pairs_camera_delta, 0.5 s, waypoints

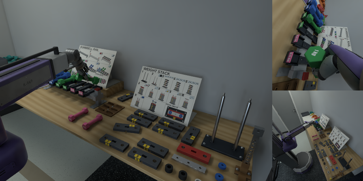R -334 -81 1206, 44 74 50, -43 -32 85, 19, tips 16 30 122, 24 61 122, 6 66 123, -8 29 64, -17 31 56. Base. Camera 630, 2 -91 -41

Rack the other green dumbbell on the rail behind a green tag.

position x=-106 y=-14 z=+97 rotation rx=+7.4 ry=-8.5 rz=-19.8 grip=-15 thumb thumb_x=-2 thumb_y=+18 thumb_z=-6 index index_x=-2 index_y=-9 index_z=-2 middle middle_x=+0 middle_y=-12 middle_z=-5 ring ring_x=+0 ring_y=+0 ring_z=-1 little little_x=+1 little_y=+0 little_z=+0 | base forward=+0 left=+0 turn_left=+0.0
